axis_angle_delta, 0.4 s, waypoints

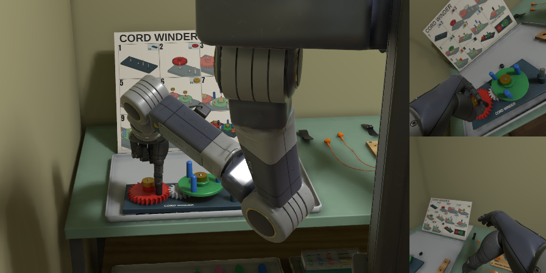R 567 -12 1089, 16 68 -72, 92 15 35, 96, tips 15 -12 123, 21 106 124, 4 106 125, -13 107 122, -28 104 102. L 435 435 874, 0 0 -100, -98 -21 0, 4, tips 15 -32 124, 16 -59 125, 6 -44 67, -10 -40 59, -21 -40 53. Base. Camera -781 150 1499, 91 14 -40, 15 -99 -1

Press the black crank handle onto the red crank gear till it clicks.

right position: 0.0 0.0 0.0; rotation: 0.95 -0.30 -0.03 0.1
left position: 0.6 -0.3 0.0; rotation: -0.01 0.01 1.00 13.5; gripper: 0.0; thumb: 0.1 -1.1 -0.4; index: 0.2 1.1 -0.4; middle: 0.0 -0.1 -0.4; ring: 0.0 -0.1 -0.2; little: 0.0 -0.1 -0.2
base: 0.0 0.0 0.0
